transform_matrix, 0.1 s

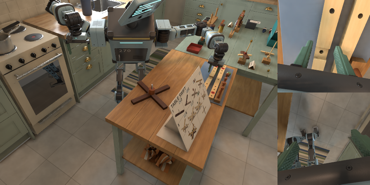R 386 -332 1066, 0 0 -100, 0 -100 0, 110. L 293 639 839, -1 1 -100, 58 81 0, 45. Base. Camera 1442 -34 1661, -74 6 -67, 6 100 3
right matrix: 1.000 0.000 0.001 0.386 0.000 -1.000 0.000 -0.332 0.001 0.000 -1.000 1.066; gripper: 0.110
left matrix: -0.812 0.583 -0.008 0.293 0.583 0.812 0.010 0.639 0.012 0.004 -1.000 0.839; gripper: 0.045
base: 0.000 0.000 0.000

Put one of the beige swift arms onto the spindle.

left matrix: -0.813 0.583 -0.008 0.293 0.583 0.813 0.011 0.640 0.013 0.004 -1.000 0.834
